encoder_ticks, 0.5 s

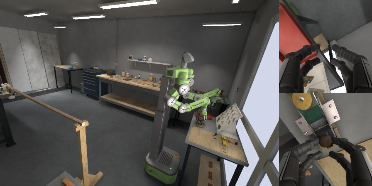R joints -44 -39 87 61 126 140 -165, 327 43 60, 0 0 -100, 91 -43 0, 24, tips 18 -20 147, 18 20 147, -18 16 145, -18 -16 146. L joints 38 -1 65 51 115 154 -46, 441 476 97, 0 0 -100, 54 84 -1, 26, tips 18 21 146, 18 -21 147, -18 -21 147, -18 21 147. Torso joints 763. Base. Camera 278 -1432 766, -44 84 -32, 87 49 8
1544,1606,3037,2740,3480,3645,173,24,18,-20,147,18,20,147,-18,16,145,-18,-16,146,2476,2033,2790,2630,3351,3804,1523,26,18,21,146,18,-21,147,-18,-21,147,-18,21,147,763,0,0,2048

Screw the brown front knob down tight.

1525,1639,2973,2800,3435,3700,493,8,18,-11,144,18,8,143,-18,10,143,-18,-9,144,2476,2033,2790,2630,3351,3804,1523,26,18,21,146,18,-21,147,-18,-21,147,-18,21,147,763,0,0,2048
